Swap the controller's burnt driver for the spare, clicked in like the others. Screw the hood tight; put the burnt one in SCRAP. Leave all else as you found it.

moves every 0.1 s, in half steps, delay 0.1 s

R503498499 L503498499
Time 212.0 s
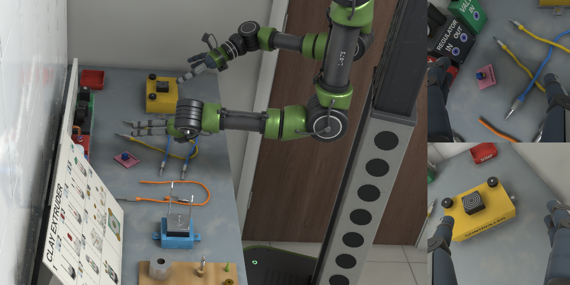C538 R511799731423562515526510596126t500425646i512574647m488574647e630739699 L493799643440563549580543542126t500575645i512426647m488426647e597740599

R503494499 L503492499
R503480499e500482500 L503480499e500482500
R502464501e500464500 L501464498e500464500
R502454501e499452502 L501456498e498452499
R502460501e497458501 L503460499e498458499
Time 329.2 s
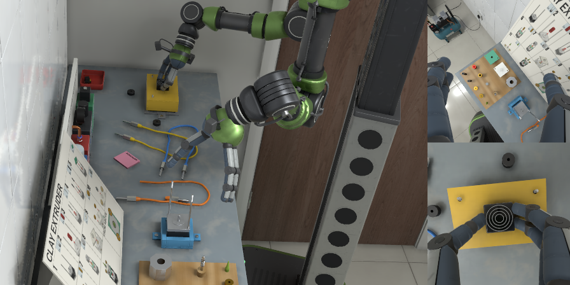C538 R493806721464593502494496600033t500476644i512525646m488526646e592733711 L518733520466583456420500561126t500575645i512426647m488426647e579734601

hold
hold
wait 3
Rt500533485i500470488m500472489
Rt500512496i500489497m500490497
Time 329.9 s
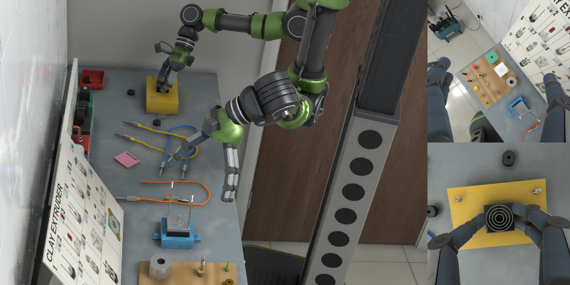C538 R493807721464593501494496600034t500475644i512526647m488526646e592733711 L518733520466583456420500561126t500575645i512426647m488426647e579734601

R502496501t500499500i500501500m500501500
R502492501t500498500i500502500m500502500
R502486501t500497500i500503500m500503500
R502478501t500497500i500503500m500503500
R503468499
R503462495502496501500i500503500
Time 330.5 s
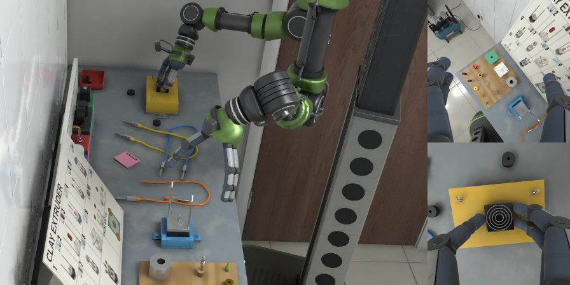C538 R493804721464593502494496600042t500471644i512530647m488530646e593733711 L518733520466583456420500561126t500575645i512426647m488426647e579734601

R502464474508474493500t500498501i500502500m500501500
R501472449517450488500t500498501i500501500
R498482419527420487500t500498501m500501500
R498494396532400489500t500498501
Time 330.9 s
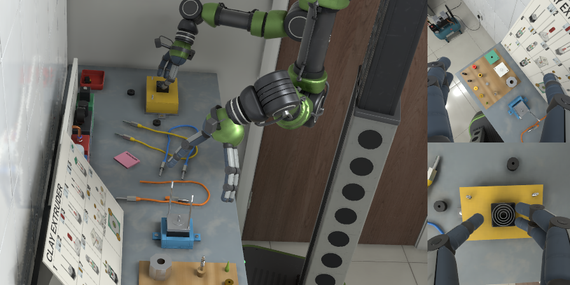C538 R493800716467594501479491597045t500469645i512531647m488531646e590733711 L518732520466583456420500561126t500575645i512426647m488426647e579734601

R498506383531386491500
R499518381529382490500t500499500
R500540393525378481500
R499562408524380470500
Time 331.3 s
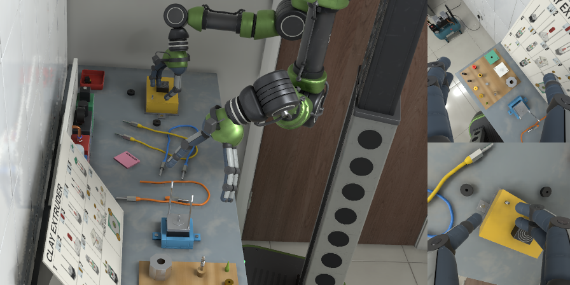C538 R493801699472596500428479566047t500467646i512531647m488531646e579731708 L518733520466583456420500561126t500575645i512426647m488426647e579734601

R498570432521388461500
R497564452518402460500
R500542473511432470500
R504520487
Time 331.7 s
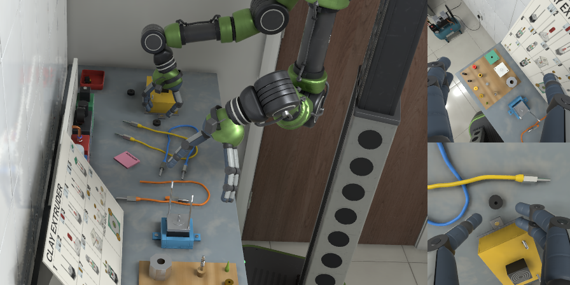C538 R492813688493600500401493508047t500467645i512531647m488531646e557722701 L518733520466583456420500561126t500575645i512426647m488426647e579734601

R508506497502484492500
hold
hold
hold
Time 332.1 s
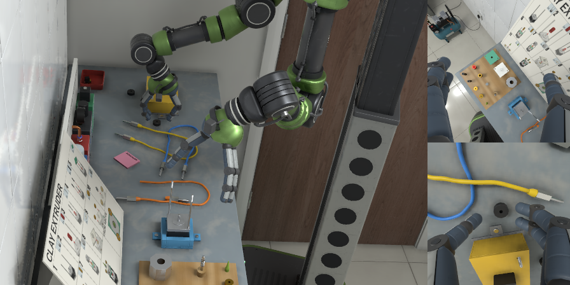C538 R493814687496600500400496501047t500467645i512531647m488531646e554720700 L518732520466583456420500561126t500575645i512426647m488426647e579734601

R497508501t500504500i500496500m500497500
R495518502t500505500i500495500m500496500
R495524502i500495500
R496526503t500504500i500496500m500496500
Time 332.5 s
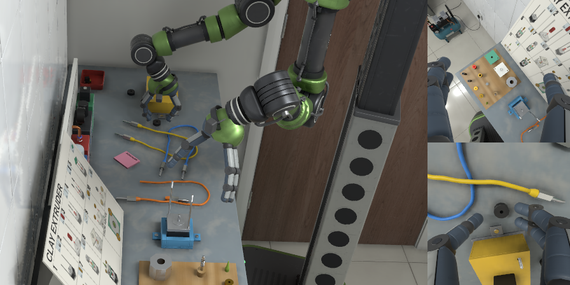C538 R492816687496600500400496501039t500471645i512527647m488528646e551718699 L518733520466583456420500561126t500575645i512426647m488426647e579734601

R499522502t500505499i500496499m500497500
R502516501t500519494i500485496m500486497
Rt500505499i500495499m500497500
Rt500497501i500502501m500501501
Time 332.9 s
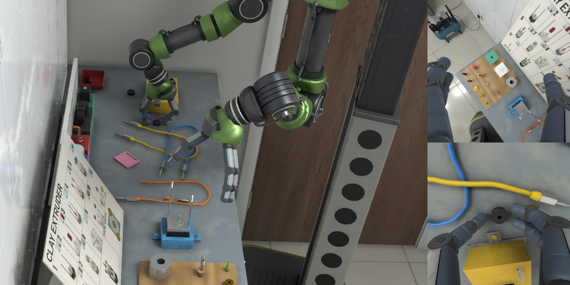C538 R491819687496600500400496501018t500483642i512518645m488520645e548715699 L518733520466583456420500561126t500575645i512426647m488426647e579734601

Rt500490503i500507502
hold
Rt500497501
Ri500501500
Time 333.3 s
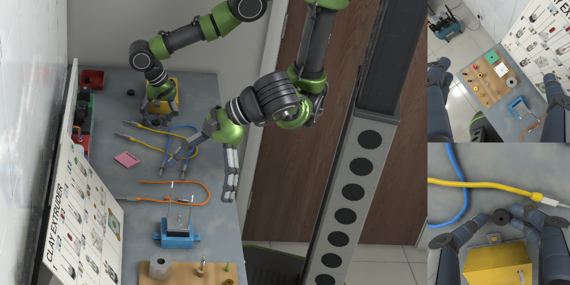C538 R491819687496600500400496501033t500474645i512525647m488525647e547715699 L518733520466583456420500561126t500575645i512426647m488426647e579734601

hold
hold
hold
R503500504
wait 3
R504500502t500504500i500496500m500495500
Rt500505500i500495500
R504500502500498500500m500494500
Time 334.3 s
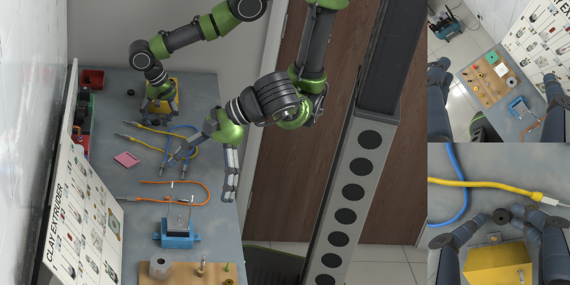C538 R492819687497600500400497502029t500476646i512523647m488522647e547715699 L518733520466583456420500561126t500575645i512426647m488426647e579734601

Rt500505500i500495500m500494500
R502494501t500505500i500495500m500495500
R502488501t500503500i500498500m500499500
R502480501t500512496i500491497m500490497
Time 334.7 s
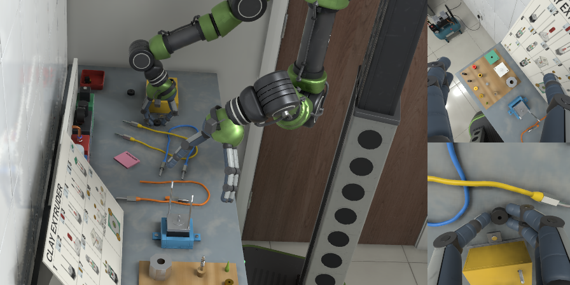C538 R492819687497600500400497501019t500481646i512518647m488517647e548715699 L518733520466583456420500561126t500575645i512426647m488426647e579734601

R502474501t500524488i500481492m500480491
R504464502t500532480i500473487m500472486
R504458502499496502500t500528484i500475489m500476489
R502456505498472508500t500526486i500475488m500478490
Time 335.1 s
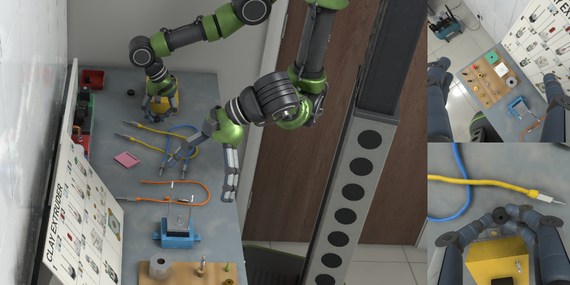C538 R492814687497600500400497500012t500486643i512518646m488513645e552719700 L518733520466583456420500561126t500575645i512426647m488426647e579734601

R500458509501444516500t500527485i500471486m500476489
R500462513505412522500m500476488
R502462514508390524500
R501462516513378518500
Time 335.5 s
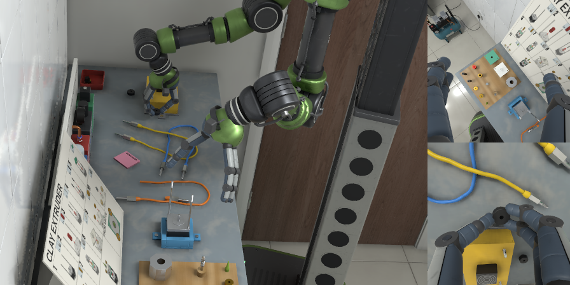C538 R491807689486599497411486456012t500486643i512518646m488513646e563724700 L518733520466583456420500561126t500575645i512426647m488426647e579734601

R501462516519372512500t500526486i500472486
R496464522523370507500
R495466529524370505500t500525486m500477489
R491468536525370504500
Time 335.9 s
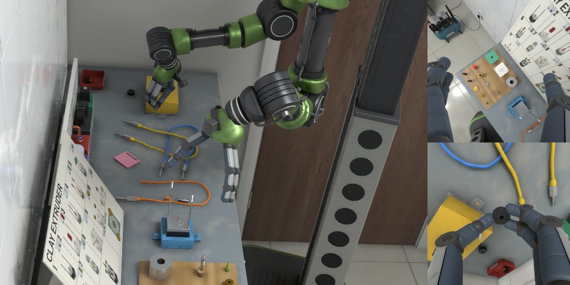C538 R490802692483598497460490409012t500486643i512517646m488513646e573728700 L518733520466583456420500561126t500575645i512426647m488426647e579734601

R492468538525370504500
R491468540525370504500
R493468541525370504500
R492476538525370504500
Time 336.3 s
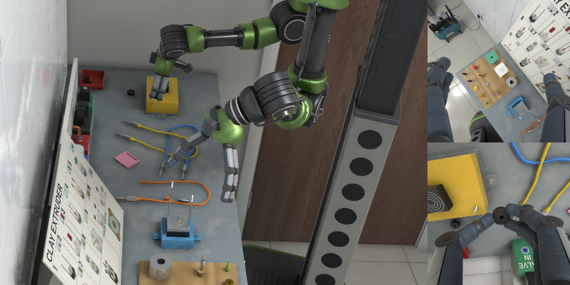C538 R488798697483599497520500402012t500486643i512517646m488513646e584732703 L518733520466583456420500561126t500575645i512426647m488426647e579734601

R494484535526370502500
R491492531521368493500
R491496531520370483500
R487496531512380475500
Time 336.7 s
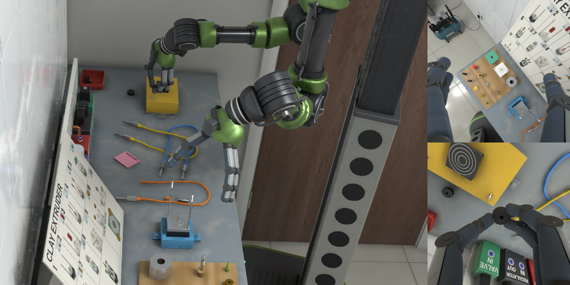C538 R487796702491600498583506445012t500486643i512517646m488513646e592733706 L518733520466583456420500561126t500575645i512426647m488426647e579734601

R485494530509396473500
R488494523504428478500t500525487i500471485m500477488
R495496515502458487500
hold
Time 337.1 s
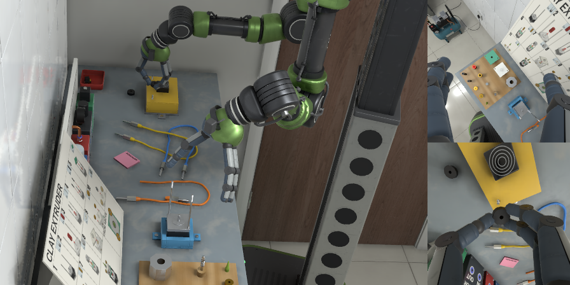C538 R485796706503600499598497481012t500486643i512517646m488513645e587732707 L518733520466583456420500561126t500575645i512426647m488426647e579734601

R503498504
hold
hold
R500510500504500493500
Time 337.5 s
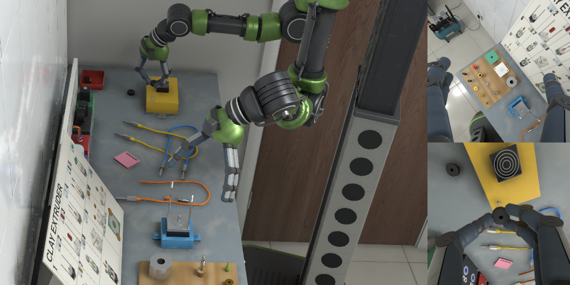C538 R485796706503600499598497482012t500486643i512517646m488513645e587732707 L518733520466583456420500561126t500575645i512426647m488426647e579734601

R498520499504500487500
R498530499505500485500
R498536499504500488500
R501536498
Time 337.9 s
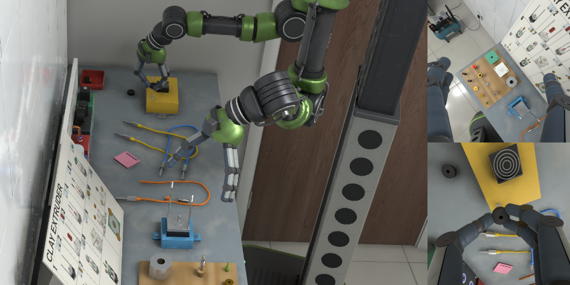C538 R485800706510599502598490482012t500486643i512517646m488513645e582731707 L518733520466583456420500561126t500575645i512426647m488426647e579734601

R503530499
R504524500
R504520502
R502520501500500500500
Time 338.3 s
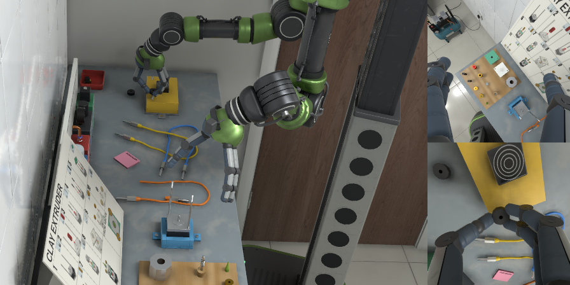C538 R485804706511599502598489482012t500486643i512517646m488513645e581731706 L518733520466583456420500561126t500575645i512426647m488426647e579734601

R502520501
R502518501
R502514501
Rt500527486i500471485
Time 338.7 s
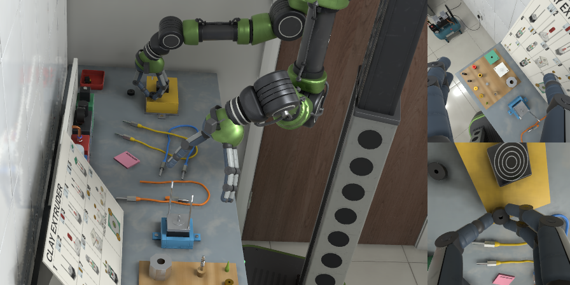C538 R485807706512599502598489482012t500485643i512517646m488513645e580731706 L518733520466583456420500561126t500575645i512426647m488426647e579734601

hold
hold
hold
hold
R502500501500508500500
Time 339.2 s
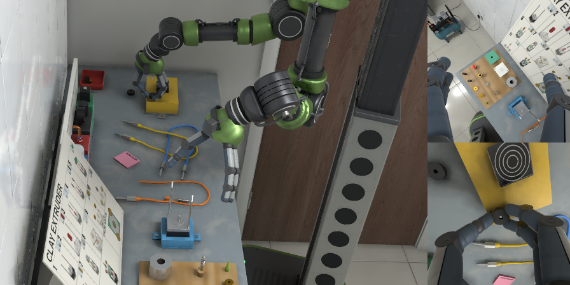C538 R485808706511599502598489482012t500485643i512517646m488513645e580731706 L518733520466583456420500561126t500575645i512426647m488426647e579734601

R501500503500518500500
R501500503500540500500t500526487m500478490
R500500504500564500500
R501500507501598503500
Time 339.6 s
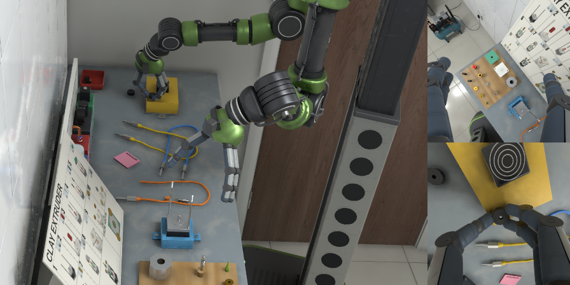C538 R485807706512599500593489466012t500485644i512517646m488513645e579730706 L518733520466583456420500561126t500575645i512426647m488426647e579734601

R503498508502626505500
R504498509504646509500
R504498509506656510500
R506498510509660509500t500525487i500472485m500479490
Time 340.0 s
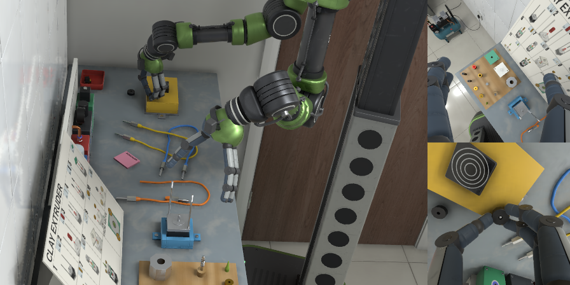C538 R485807706507600494550491414012t500485644i512516646m488513645e574729704 L518733520466583456420500561126t500575645i512426647m488426647e579734601

R507498508510660507500
R507498508507660504500
R508498506506660501500
R508498506503662499500
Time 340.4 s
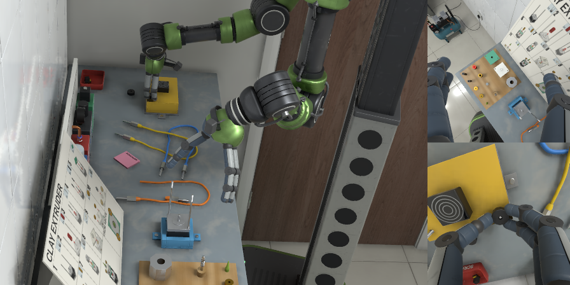C538 R486807707499600495468495405012t500485644i512516645m488513645e563724703 L518733520466583456420500561126t500575645i512426647m488426647e579734601

R509498504501662498500
R510498503501660498500
R511498501499660497500
R511498501499660497500
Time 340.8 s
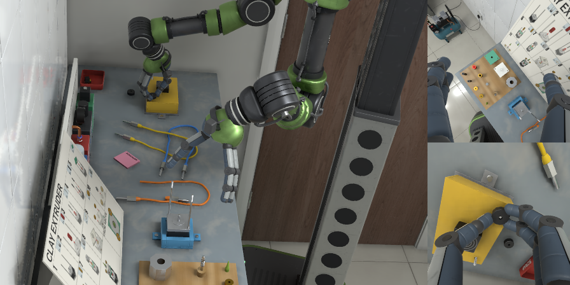C538 R486807707495600498408495462012t500485644i512516645m488513645e553720705 L518733520466583456420500561126t500575645i512426647m488426647e579734601

R510498498499662497500
R508498497498662499500
R509498496498662499500
R507498495497662501500
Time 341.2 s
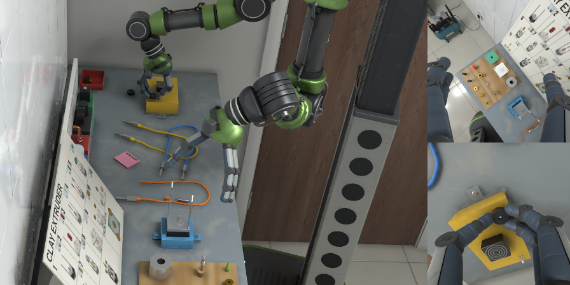C538 R487807706496600503410495544012t500485644i512516645m488512645e555720710 L518733520466583456420500561126t500575645i512426647m488426647e579734601

R505498494496662500500
R503498495496662500500
R503498495496662500500
R500498496496662503500
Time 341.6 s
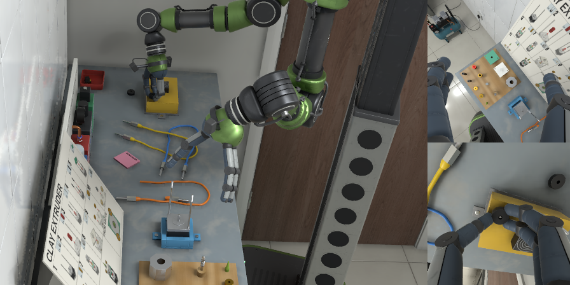C538 R487807706499600505474495596012t500485644i512516645m488512645e565726711 L518733520466583456420500561126t500575645i512426647m488426647e579734601

R500498496496662503500
R499498497498662504500m500481491
R498498499498660504500
R498498499497642505500
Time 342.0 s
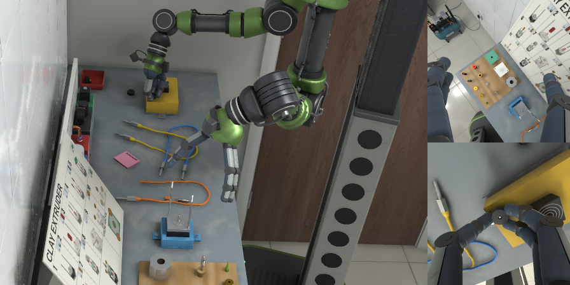C538 R486808705504600505556494583012t500484644i512515645m488512645e578730710 L518733520466583456420500561126t500575645i512426647m488426647e579734601

R498498499497616505500t500528485m500481490
R500498500497576505500t500529485i500472485m500480490
hold
R500498500500518504500
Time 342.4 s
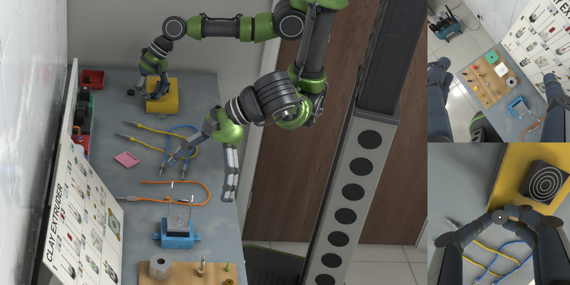C538 R486808705504600502589495546012t500484644i512515645m488511645e583732709 L518733520466583456420500561126t500575645i512426647m488426647e579734601

hold
hold
hold
R502496501499496502500t500522489i500478489m500485493
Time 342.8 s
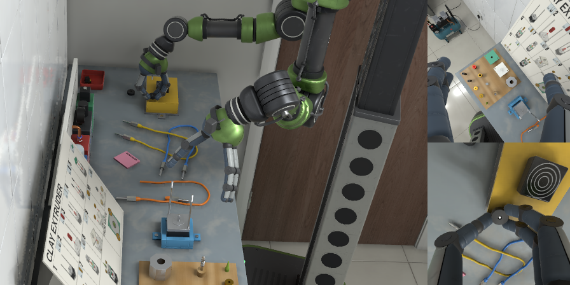C538 R486808705504600502590496543012t500484644i512516645m488512645e584732708 L518733520466583456420500561126t500575645i512426647m488426647e579734601

R503494499499488502500t500508497i500492497m500495498
R503490499499466502500t500499500i500501500m500501500
R503486499502440501500t500498500i500502500m500502500
R503484499500404500500t500498500i500503500m500503500
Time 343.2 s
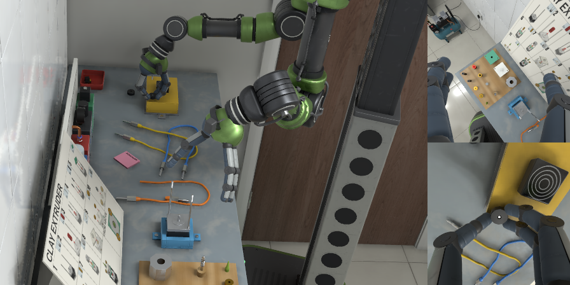C538 R486807705504600502583496555017t500481645i512518645m488513645e583732709 L518733520466583456420500561126t500575645i512426647m488426647e579734601

R503486499499374502500t500497500i500503500m500504500
R502490501499352502500i500503500
R501494503497344501500i500502500m500506500
R501496503497340501500t500498501i500502501m500506501
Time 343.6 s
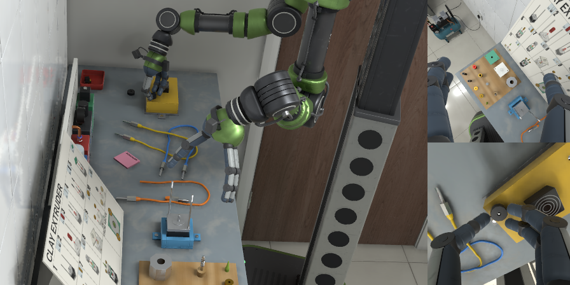C538 R486806705500600505517495598024t500478645i512521645m488518645e575729711 L518733520466583456420500561126t500575645i512426647m488426647e579734601

R501496503496340498500i500502501
R504496502496338498500t500498501m500504501
R504494500496338498500
R506496501499338497500t500499500i500501500
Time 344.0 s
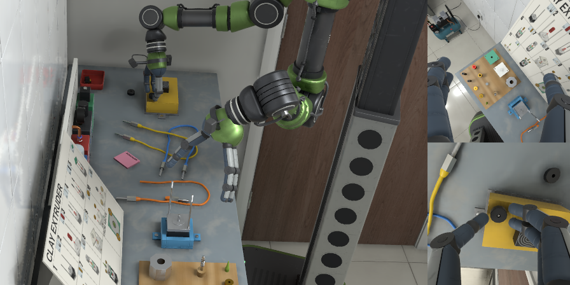C538 R486806706496600503437495577028t500477646i512522646m488522646e561724711 L518733520466583456420500561126t500575645i512426647m488426647e579734601

R506496501499340497500
R505496503499340497500
R505496503499340497500
R503496504501338498500
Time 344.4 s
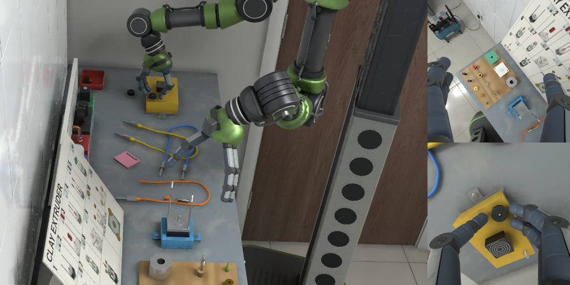C538 R487805706495600499400495503030t500476645i512523646m488523646e553720708 L518733520466583456420500561126t500575645i512426647m488426647e579734601

R503498504501338498500
R503496504501338498500
R503498504503338499500
R503498504503340499500
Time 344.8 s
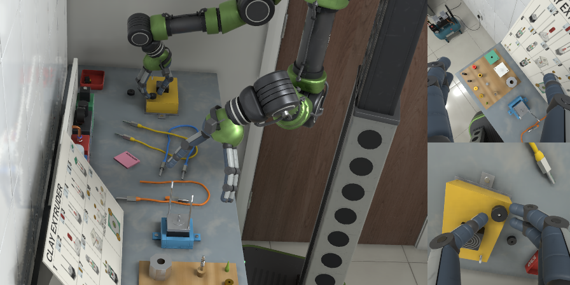C538 R486805706497600496433495426030t500476645i512523646m488523646e557722704 L518733520466583456420500561126t500575645i512426647m488426647e579734601

R500498504503340499500
R500496504503338499500
R501496503503338499500
R501498503502338501500
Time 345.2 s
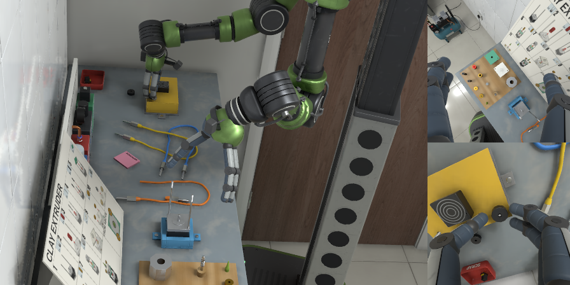C538 R486805707501600495501495400030t500476645i512523646m488523646e569727703 L518733520466583456420500561126t500575645i512426647m488426647e579734601

R502498501502340501500
R502500501501342503500
R500504500501346503500
R500508500500362504500
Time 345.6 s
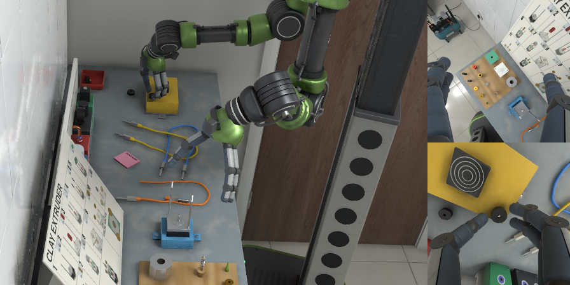C538 R486806706505600498582494443030t500476645i512523646m488523646e581731705 L518733520466583456420500561126t500575645i512426647m488426647e579734601

R499510502500386504500
R499508502500424504500
R499504502500458504500
hold
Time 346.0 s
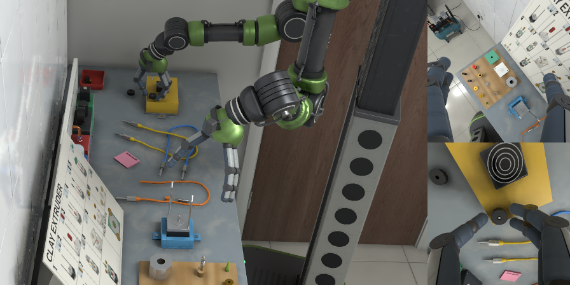C538 R485807706504600500598496479030t500476645i512523646m488523646e585732707 L518733520466583456420500561126t500575645i512426647m488426647e579734601

hold
R504500502
hold
Rt500503500i500497500m500498500
Rt500505500i500496500m500496500
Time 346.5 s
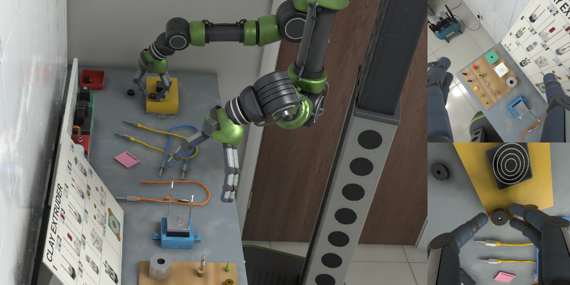C538 R486807706504600500598496482029t500476645i512523646m488523646e585732707 L518733520466583456420500561126t500575645i512426647m488426647e579734601

R502500501500502500500i500496500
R502498501500506500500t500505500i500496500m500496500
R502498501500512500500t500504500i500496500m500496500
R502498501500532500500t500504499i500498500m500498500
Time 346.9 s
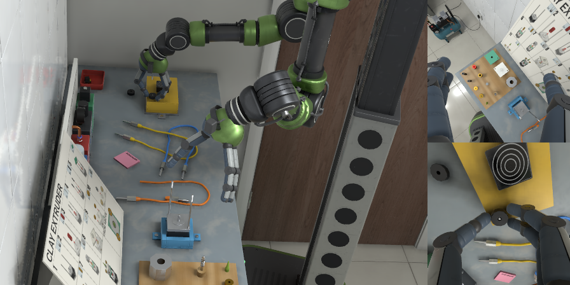C538 R485807706504600499598496479020t500481646i512518646m488518646e585732707 L518733520466583456420500561126t500575645i512426647m488426647e579734601

R502498501500556500500t500520491i500486495m500486495
R503498504500590500500t500534479i500475487m500474487
R503498504500618500500t500536476i500473485m500472485
R503496504502640501500t500534479i500475488m500473487
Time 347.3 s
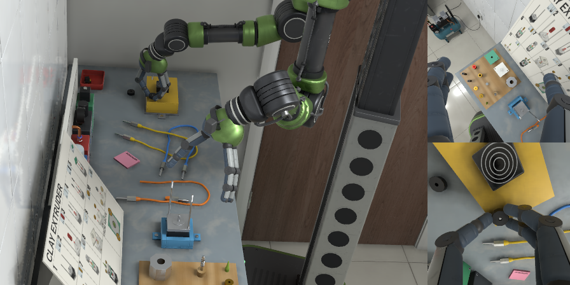C538 R485807707504600497583495444013t500485644i512514645m488516645e582731706 L518733521466583456420500561126t500575645i512426647m488426647e579734601

R505496503502650501500t500534479i500475488m500472486
R505494503504654502500t500535478i500473487m500470485
R504496500504656502500
R504496500503656499500
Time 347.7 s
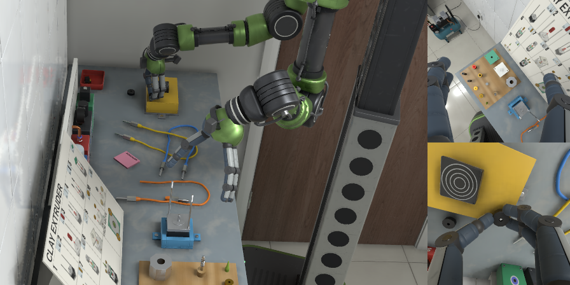C538 R486807707501600495528495404012t500485643i512514645m488516646e572728703 L518732520466583456420500561126t500575645i512426647m488426647e579734601

R504496500503656499500t500533479i500474487m500471485
R504494500501656498500
R504494500501656498500t500532480i500475488m500472486
R503494499501656498500
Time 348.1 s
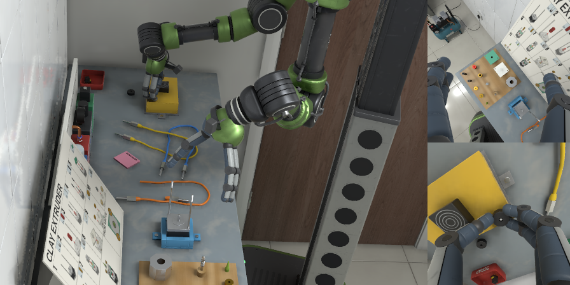C538 R487808706497600496448495414012t500485643i512514645m488516645e559723703 L518733520466583456420500561126t500575645i512426647m488426647e579734601

R503494499499656497500
R503496499499656497500
R503496499499656497500t500532481i500476488
R500494500499656497500
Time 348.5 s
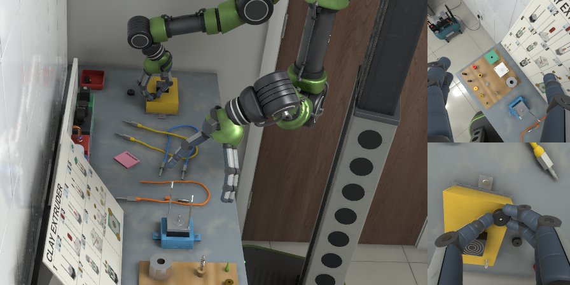C538 R487808706495600499402495480012t500485643i512514645m488516645e552719706 L518733520466583456420500561126t500575645i512426647m488426647e579734601

R500494500499656497500
R500496500496656498500
R500496500496656500500
R500496500497658501500
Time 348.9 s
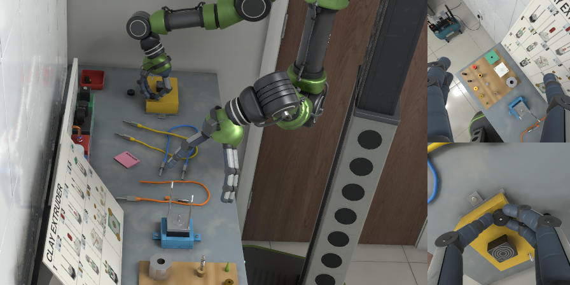C538 R486808705497600503418495557012t500485644i512514645m488516645e556721710 L518733520466583456420500561126t500575645i512426647m488426647e579734601

R499494502497658501500t500531482
R499494502497658501500
R501494503497656501500
R501496503496656503500
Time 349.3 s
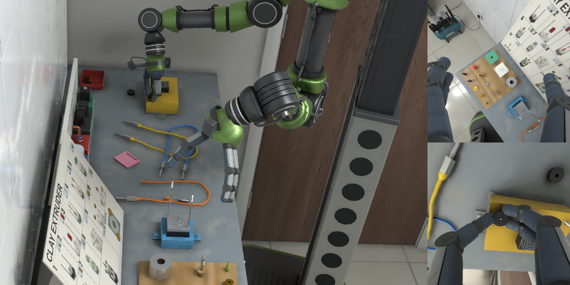C538 R486808705500600505487495599012t500485644i512514645m488516645e568727711 L518733520466583456420500561126t500575645i512426647m488426647e579734601

R502496505496654503500
R503496504496638503500
R504496504498616504500
R504496502498578504500
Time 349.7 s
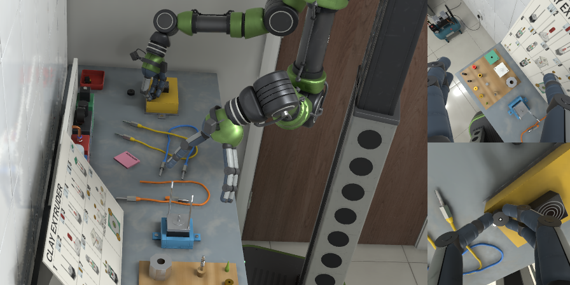C538 R485808706504600503566495575012t500485644i512513645m488515645e579731710 L518733520466583456420500561126t500575645i512426647m488426647e579734601

Rt500531483i500477489m500474487
hold
hold
hold
